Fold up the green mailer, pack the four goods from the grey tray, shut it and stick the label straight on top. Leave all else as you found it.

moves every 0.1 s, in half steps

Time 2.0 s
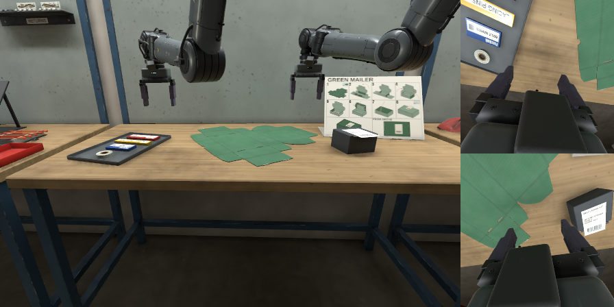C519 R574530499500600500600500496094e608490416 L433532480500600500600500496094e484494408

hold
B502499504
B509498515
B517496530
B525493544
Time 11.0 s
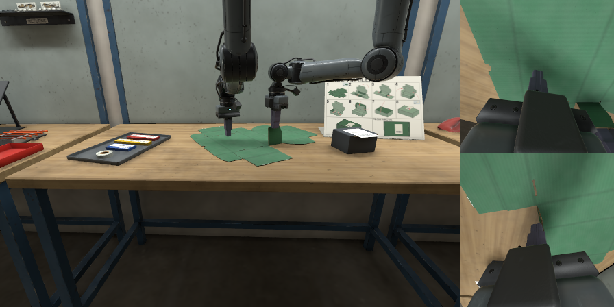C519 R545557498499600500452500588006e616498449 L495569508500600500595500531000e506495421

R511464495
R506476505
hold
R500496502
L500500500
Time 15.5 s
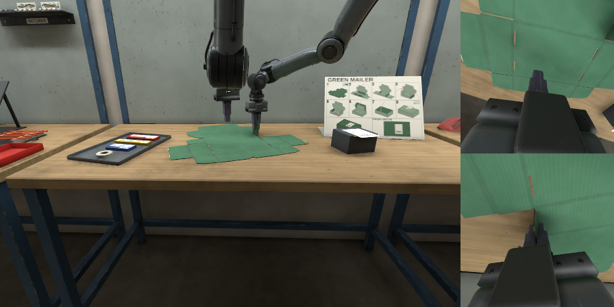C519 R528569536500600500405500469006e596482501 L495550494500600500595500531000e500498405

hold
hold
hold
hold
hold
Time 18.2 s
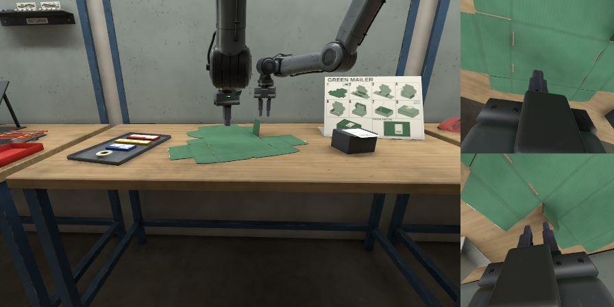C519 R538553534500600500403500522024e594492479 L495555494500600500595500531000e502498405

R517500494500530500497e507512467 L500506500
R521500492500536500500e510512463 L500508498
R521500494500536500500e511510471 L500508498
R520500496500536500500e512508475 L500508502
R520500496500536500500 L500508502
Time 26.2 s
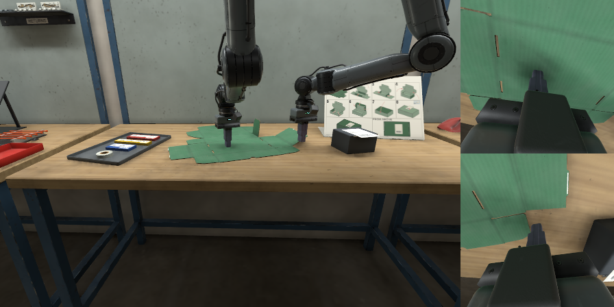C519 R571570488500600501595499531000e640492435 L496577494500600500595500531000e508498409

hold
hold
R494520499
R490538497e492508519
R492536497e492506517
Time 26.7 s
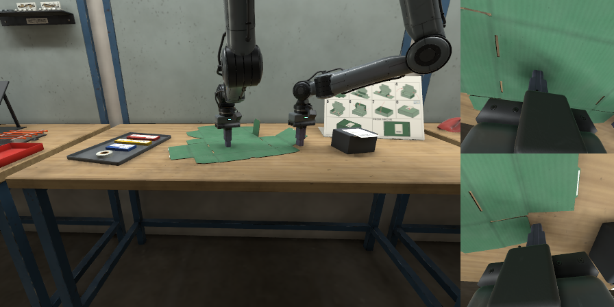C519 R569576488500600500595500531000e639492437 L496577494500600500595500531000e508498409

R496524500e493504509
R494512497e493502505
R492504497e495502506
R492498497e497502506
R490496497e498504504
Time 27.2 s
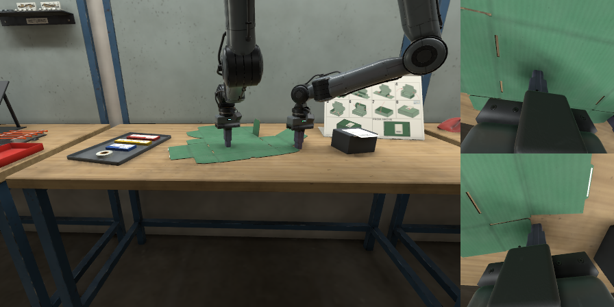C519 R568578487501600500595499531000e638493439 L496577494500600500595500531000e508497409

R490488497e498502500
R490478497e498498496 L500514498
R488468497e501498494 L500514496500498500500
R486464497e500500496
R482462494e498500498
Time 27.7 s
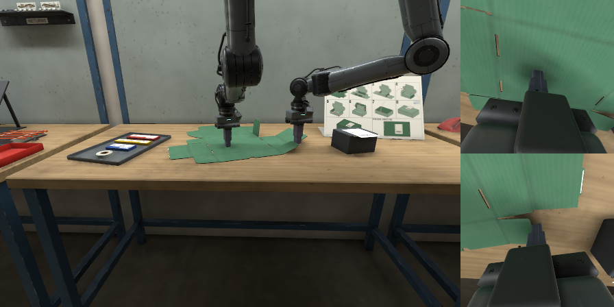C519 R566571487501600500595499531000e639493438 L495577495500600500595500531000e508498409

R477462494e496500502
R473464491e495502506
R469466491
R465472489
R461476488
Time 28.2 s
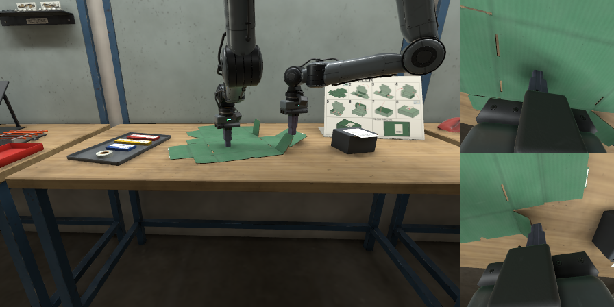C519 R559561485501600500595499531000e638494442 L495577495500600500595500531000e508497409

R459482488
R463490486
R469500489
R475510492
R473526489
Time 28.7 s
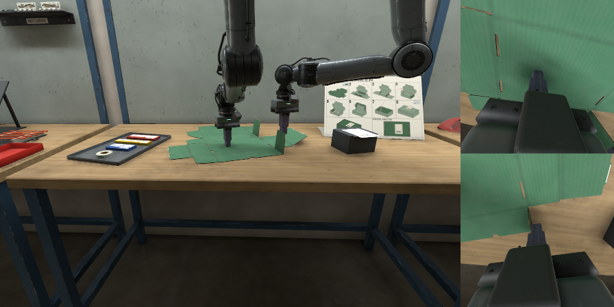C519 R550561482500600500595500531000e633496447 L495577495500600500595500531000e508497409

R467538487
R463534486
R463526488
R467530489e471506513
R469538489e473506511
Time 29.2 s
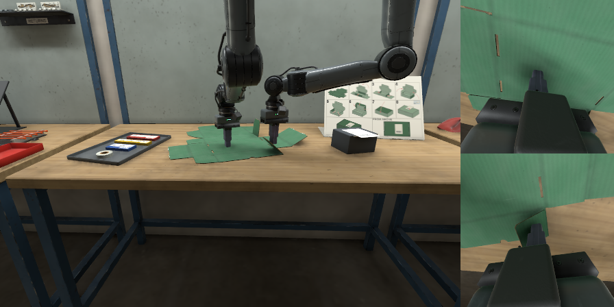C519 R540570479500600501595500531000e625497450 L495577495500600500595500531000e508498409

R481540492e475504506
R489534493e482502502
R496520496e492500501
R502502498e500500498
R514470503e517498494
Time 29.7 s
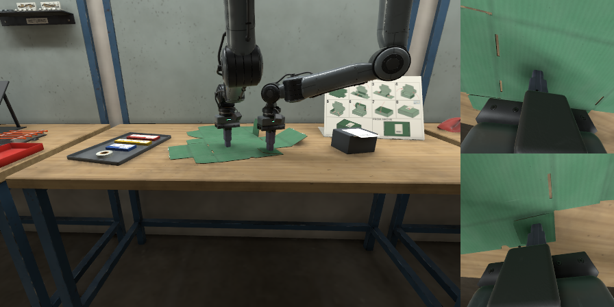C519 R538575478500600500595500531000e621498451 L495577495500600500595500531000e508498409

R529440509e533496489 L500506496
R555440517e550492481 L497472494
R568456527 L485434487
R553472551 L457440470
R523486577 L426472451
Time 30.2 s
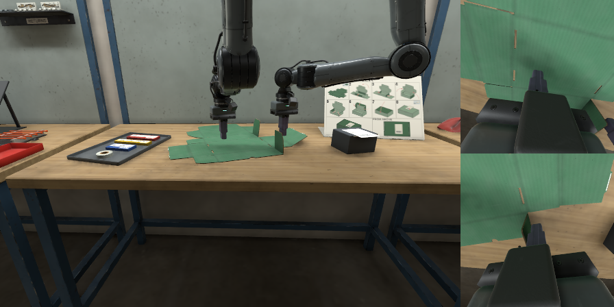C519 R551563487500600500595500531000e631496446 L489567490500600500595500531000e505498404

R488496585500496500500 L413492441
R464500583500490500500 L413498439
R454504560500480498500 L418500438
R451508531500470498500 L422500434
R451508511500468500500 L439502420
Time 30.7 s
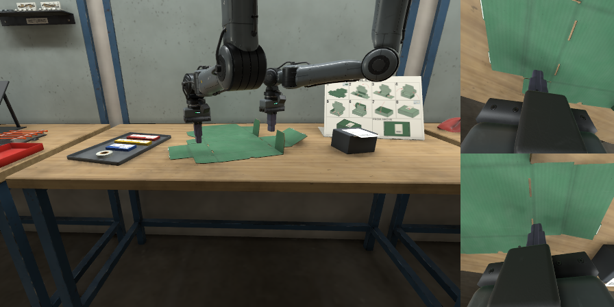C519 R540564503501600500588500548000e616498452 L466566472500600500595500531000e507498394

R451508505500468502500 L459506410
R453508505500466500500 L477516407
R453508505500466500500 L490524419
R451508505500468500500 L496518453
R451508505500468500500 L499506486
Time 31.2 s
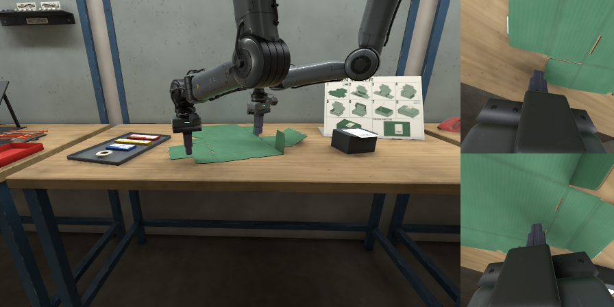C519 R527566504501600500569500573000e606498460 L462570453500600500595500531000e517496384

R451506507500468502500e464492535
R453510505500468502500e464490535
R457520506500470500500e463490531 L500500500
R460528502500472500500e465488529
R478518502500484500500
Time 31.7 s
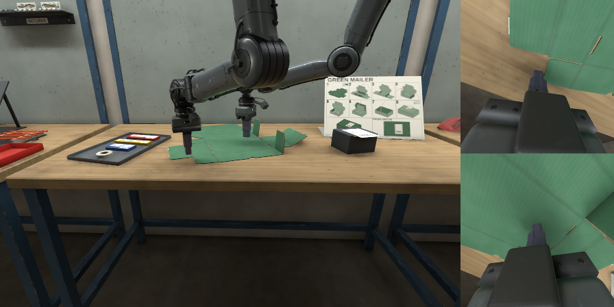C519 R515571506501600500546500589000e595495469 L462570453500600500595500531000e517496383

R494504501
hold
hold
R500522502 L502522504500502500500
R500542502 L503542508e498504518
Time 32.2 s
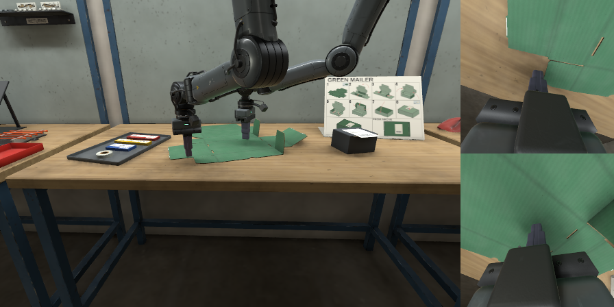C519 R515574506501600500545500589000e594495470 L462573453500600500595500531000e516496384

R500538502 L505538507e500502516
R500522502 L506524503e501500508
R500514500 L506512501e500500502
R500516498 L508504503e500502498
L510500503e500500496
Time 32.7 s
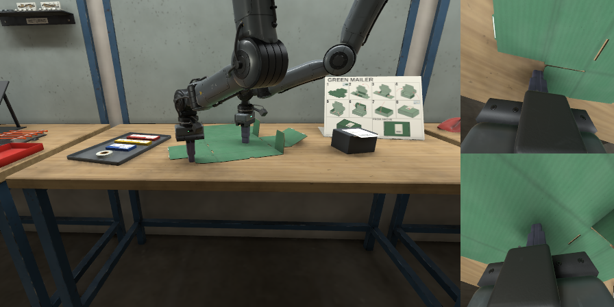C519 R515577506500600500545500589000e592494472 L464578455500600500595500530000e516496386

L508498503e502500496
L508490501e503500494
R500516498500502502500 L510478503e503500492
L512468503
L512466503
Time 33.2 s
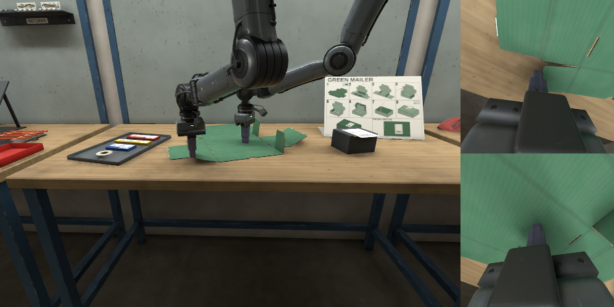C519 R515577506500600500546500589000e593494471 L465573455499600500595501531000e516496384

R502516496500500500500 L516464506
L522462506
L527464509
L531466509
L535470511
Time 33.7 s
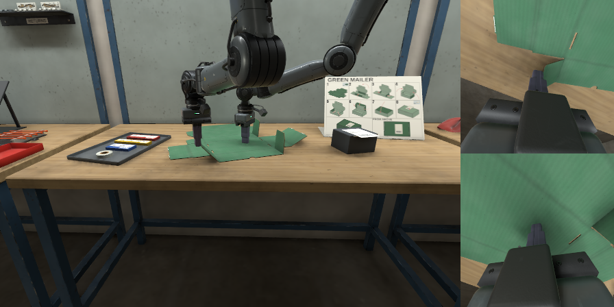C519 R515577506500600500546500589000e593494472 L471563457499600500595501531000e514495379

L537476512
L539484512
L537490510
L531498507
L525510506
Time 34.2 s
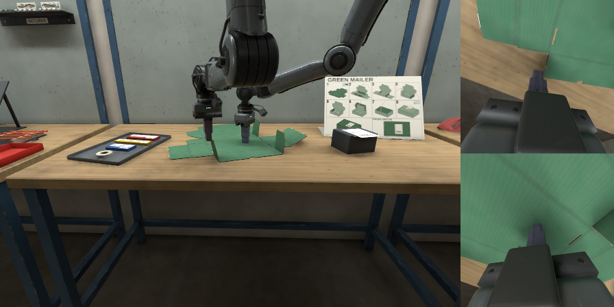C519 R515577506500600500546500589000e592494471 L480560460500600500595500530000e511495376

L529526509
L533538511
L537534510
L539526510
L535530509
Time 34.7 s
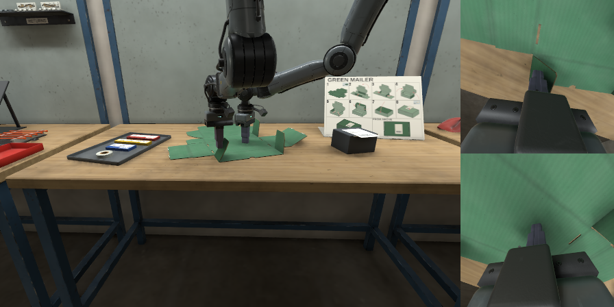C519 R515577506500600500546500589000e592494471 L490569463500600500595500530000e511495377

L531536509
L522538506
L512534503
L506520501
L500502498
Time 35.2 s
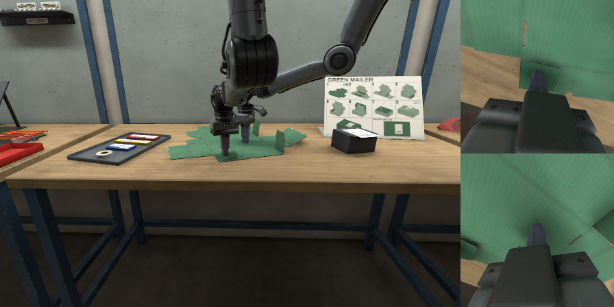C519 R515577506500600500546500589000e592494472 L494576464500600500595500531000e512496380

L488472495
L473442489
L447440483
L428456479
L413474487
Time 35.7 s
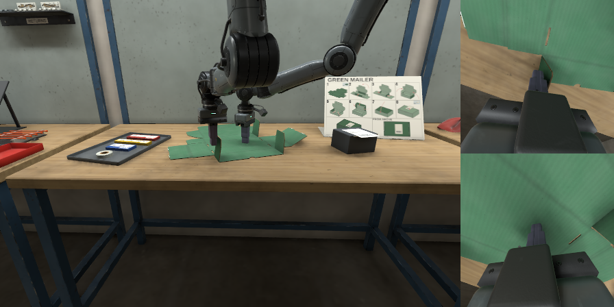C519 R515577506500600500546500589000e592494471 L481564461500600500595500530000e512495377

L406488499
L404500517
L405506527
L407508531
L407510531
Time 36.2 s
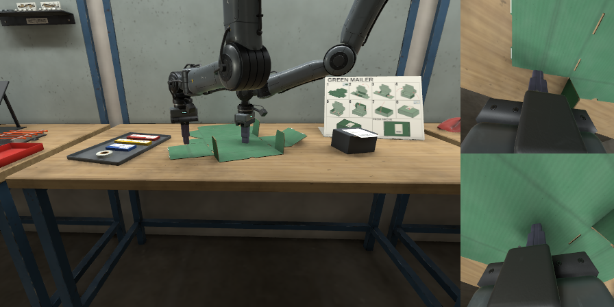C519 R515577506500600500546500589000e592494471 L455565467501600500595499530000e509498392

L407510531
L409510531
L415520528
L427526525
L456518514
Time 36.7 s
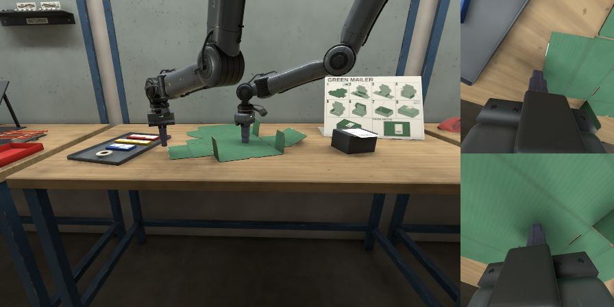C519 R515577506500600500546500589000e593494471 L433570475500600500595500530000e495497410

hold
hold
hold
hold
hold
L500522498
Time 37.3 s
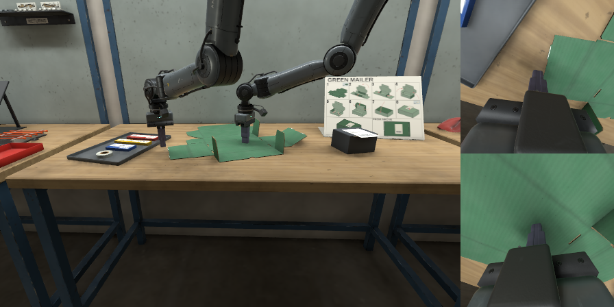C519 R515577506500600500546500589000e592494471 L433570475500600500595500530000e494497411

L502542496
L506538497
L506524501
L506512503
L508502501
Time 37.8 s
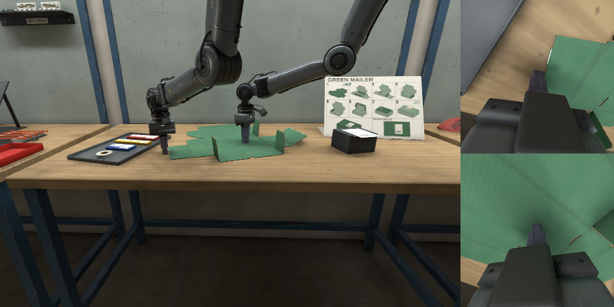C519 R515577506500600500546500589000e592494471 L434578475500600500595500531000e494497412

L510500501
L508498501
L506490501
L506480501
L508470501
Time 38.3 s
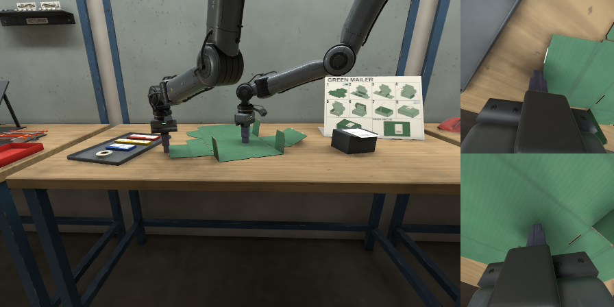C519 R515577506500600500546500589000e593494471 L436576475500600500595500531000e495497411

L512464503
L518462506
L523460506
L531460509
L537464512
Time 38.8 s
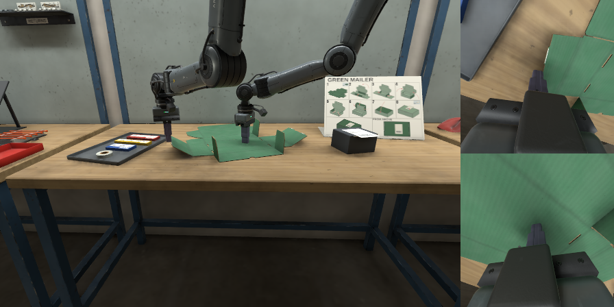C519 R515577506500600500546500589000e593494472 L439564477499600500595501531000e497498407

L543468512
L545472514
L547478515
L541488512
L502508500
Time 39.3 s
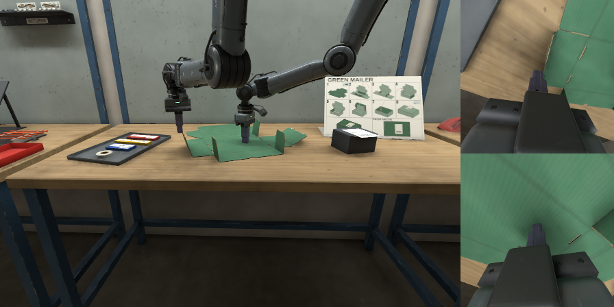C519 R515577506500600500546500589000e592494472 L450557480499600500595501531000e499498404

L457528486
L444542480
L451546483
L457534486
L460520494
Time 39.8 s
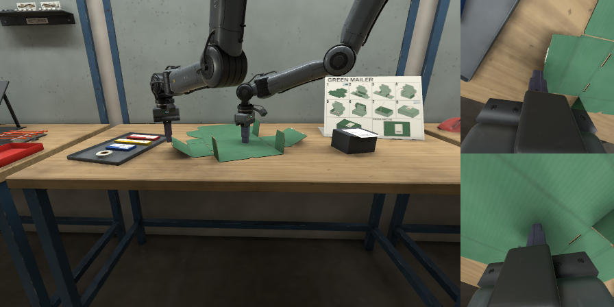C519 R515577506500600500546500589000e592494471 L438567476500600500595500530000e496497409

L460506534
L466498577
L468494599
L477496596
L510498583
